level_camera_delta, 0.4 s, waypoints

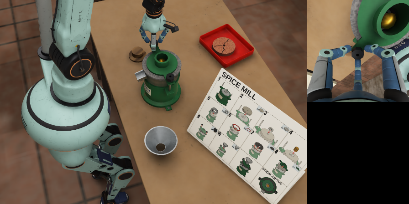R 5 1071 1049, 0 100 0, -88 0 -48, 39, tips 0 -27 146, 23 14 146, -24 14 146. Base. Camera 1275, 0 82 58, 100 0 0

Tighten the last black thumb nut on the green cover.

R500501500500500500494t500504500i496497500m504497500 B500500500
